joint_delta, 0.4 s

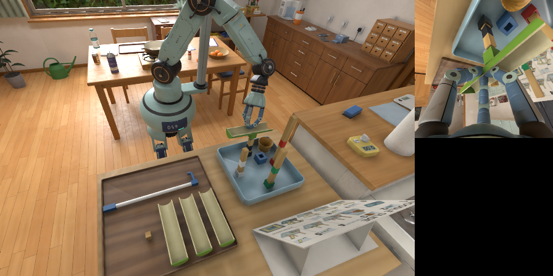R joints -51 21 112 -48 53 78, 373 268 186, 40 -32 -86, 92 16 37, 0, tips 0 -11 146, 4 5 146, -6 3 146. Torso joints 283. Base. Camera 938 -187 773, -65 29 -70, 37 93 5

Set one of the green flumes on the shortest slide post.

R501508502492493517509t500516491i481487485m520489485 B500500500
